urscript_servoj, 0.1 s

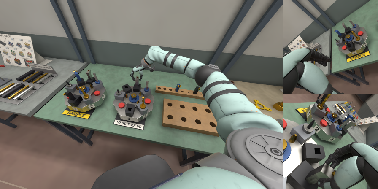R joints 75 50 -63 66 126 -69 -20, 606 -175 1020, -1 2 -100, 46 89 1, 28, tips 12 19 105, 20 60 106, 5 60 105. L joints 73 140 -33 137 147 -79 55, 270 330 1275, 0 0 -100, -100 0 0, 81, tips 13 10 103, 18 -89 104, 3 -90 105. Torso joints 305. Base. Head -19 44. Camera 104 -26 1433, 63 -23 -74, -33 -95 2
servoj([1.3045, 0.8685, -1.1082, 1.1455, 2.1992, -1.2024, -0.3493]) # right
rq_move(165) # right
set_thumb([0.012, 0.019, 0.105]) # right
set_index([0.020, 0.060, 0.106]) # right
set_middle([0.005, 0.060, 0.105]) # right
servoj([1.2779, 2.4493, -0.5713, 2.3865, 2.5684, -1.3838, 0.9563]) # left
rq_move(0) # left
set_thumb([0.013, 0.010, 0.103]) # left
set_index([0.018, -0.089, 0.104]) # left
set_middle([0.003, -0.090, 0.105]) # left
set_torso([0.305])
set_base([0.000, 0.000, 0.0000])
set_head([-0.3320, 0.7679])

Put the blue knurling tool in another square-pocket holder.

servoj([1.3213, 0.8780, -1.1051, 1.1526, 2.2099, -1.2213, -0.3316]) # right
rq_move(164) # right
set_thumb([0.013, 0.018, 0.105]) # right
set_base([0.000, 0.000, 0.0001])
